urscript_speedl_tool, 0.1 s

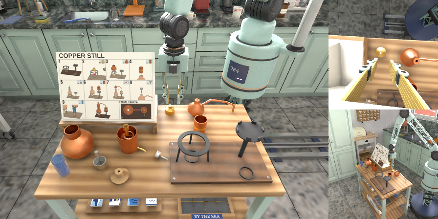R 39 583 765, 1 100 0, 100 -1 -7, 42. Base. Camera 702, 0 65 76, 100 0 0

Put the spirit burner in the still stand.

speedl(in_tool([0.065, -0.031, 0.055, -0.04, -0.01, -0.18]), a=5)
rq_move(194)
set_base([0.000, 0.000, 0.00])
